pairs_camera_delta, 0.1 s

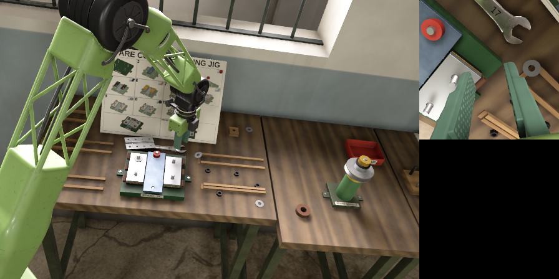R -97 17 1324, -16 72 67, 53 -52 68, 34. Base. Camera 1003, 15 -72 -68

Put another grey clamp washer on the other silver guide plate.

position x=+33 y=-5 z=+13 rotation rx=+3.3 ry=-13.2 rz=-12.6 | base forward=+0 left=+0 turn_left=+0.0
